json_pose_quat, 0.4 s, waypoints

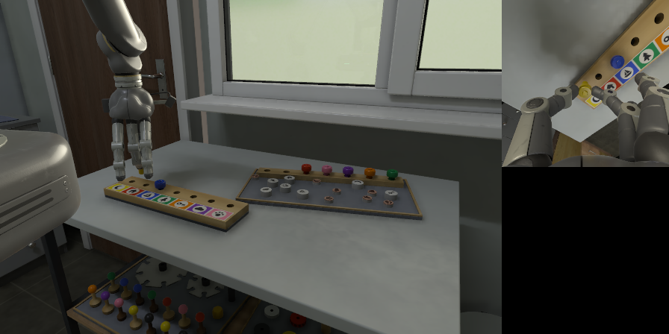R 570 134 85, 0 0 -100, -90 -43 0, 21, tips 0 -24 175, 30 95 176, 0 20 177, -30 95 176. Base. Camera -116 -360 351, 90 27 -35, 28 -96 -2
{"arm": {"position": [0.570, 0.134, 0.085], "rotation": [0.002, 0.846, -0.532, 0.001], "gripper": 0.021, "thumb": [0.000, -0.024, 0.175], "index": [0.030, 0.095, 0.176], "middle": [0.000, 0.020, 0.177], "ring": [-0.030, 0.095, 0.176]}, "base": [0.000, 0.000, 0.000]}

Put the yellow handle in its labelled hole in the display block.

{"arm": {"position": [0.558, 0.159, 0.073], "rotation": [-0.002, 0.850, -0.527, -0.003], "gripper": 0.006, "thumb": [0.000, -0.010, 0.171], "index": [0.030, 0.094, 0.176], "middle": [0.000, 0.000, 0.170], "ring": [-0.030, 0.094, 0.176]}}
